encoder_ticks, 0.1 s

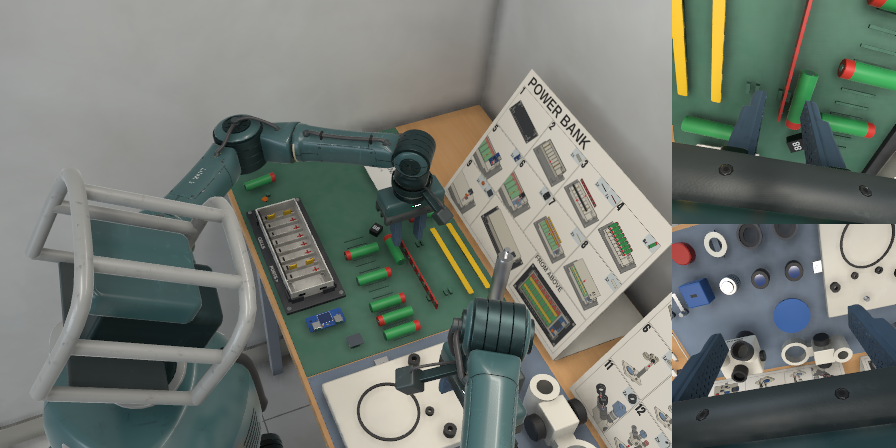R joints 141 42 -109 104 -50 98 -122, 376 -178 270, 0 0 -100, 0 100 0, 110. L joints 84 49 -78 87 85 -98 127, 518 285 50, 0 0 -100, -100 0 0, 33. Torso joints 245. Base. Camera 85 -511 1125, 23 61 -76, 93 -36 -1
3656,2523,804,3228,1476,3162,662,110,3006,2602,1163,3034,3020,939,3497,33,245,0,0,2048

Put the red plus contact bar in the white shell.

3654,2525,803,3232,1474,3158,664,110,3004,2563,1140,3048,3018,959,3550,18,248,0,0,2048
